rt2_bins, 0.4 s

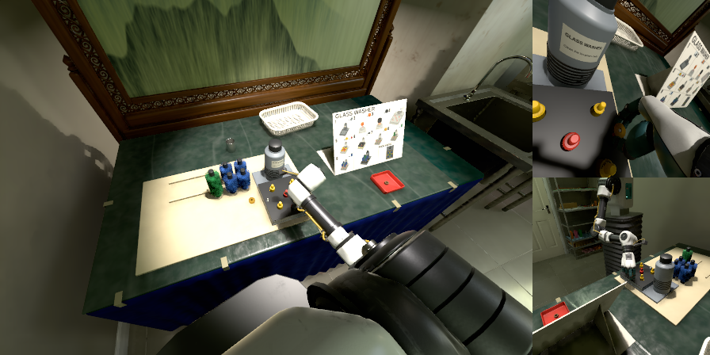R 416 -459 67, 0 1 -100, 64 -77 0, 18, tips 13 31 124, 24 64 125, 6 64 124, -10 43 56, -22 42 50. Base. Head -32 49. Camera 62 -47 745, 55 -34 -76, -52 -85 0

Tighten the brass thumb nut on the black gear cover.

0 128 128 128 127 129 100 246 128 128 128 128 128 128 128 128 128 128 128 128 128 128 128 128 128 128 128 128
